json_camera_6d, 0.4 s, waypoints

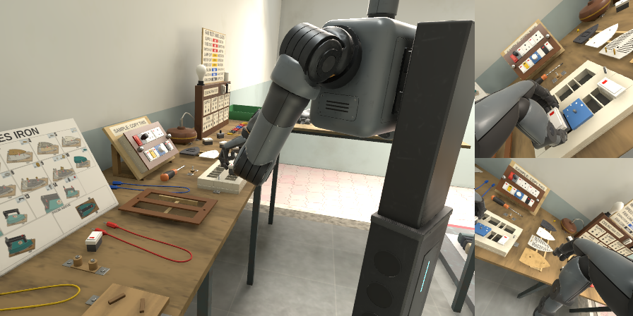R 214 -174 1372, -5 96 29, -88 -17 44, 96, tips 17 -13 122, 29 106 123, 6 107 125, -18 107 121. L -16 30 1195, -5 95 31, 95 14 -28, 40, tips 17 -14 124, 26 -71 125, 6 -70 125, -14 -43 57. Base. Camera 463, 6 -95 -30
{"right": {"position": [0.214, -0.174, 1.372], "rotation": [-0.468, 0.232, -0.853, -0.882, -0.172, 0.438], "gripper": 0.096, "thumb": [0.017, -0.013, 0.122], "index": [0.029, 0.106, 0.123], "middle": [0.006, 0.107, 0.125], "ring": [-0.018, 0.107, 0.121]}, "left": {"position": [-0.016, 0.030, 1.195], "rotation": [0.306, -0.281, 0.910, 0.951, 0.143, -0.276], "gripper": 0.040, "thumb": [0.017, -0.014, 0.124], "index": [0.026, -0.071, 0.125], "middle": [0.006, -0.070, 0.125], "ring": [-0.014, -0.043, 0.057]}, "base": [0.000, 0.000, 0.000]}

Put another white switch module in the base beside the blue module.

{"right": {"position": [0.214, -0.174, 1.372], "rotation": [-0.468, 0.232, -0.853, -0.882, -0.173, 0.438], "gripper": 0.096, "thumb": [0.017, -0.013, 0.122], "index": [0.029, 0.106, 0.124], "middle": [0.006, 0.106, 0.125], "ring": [-0.018, 0.107, 0.121]}, "left": {"position": [-0.016, 0.032, 1.196], "rotation": [0.310, -0.283, 0.908, 0.949, 0.142, -0.280], "gripper": 0.025, "thumb": [0.019, -0.034, 0.121], "index": [0.025, -0.061, 0.123], "middle": [0.006, -0.060, 0.122], "ring": [-0.013, -0.042, 0.057]}, "base": [0.000, 0.000, 0.000]}
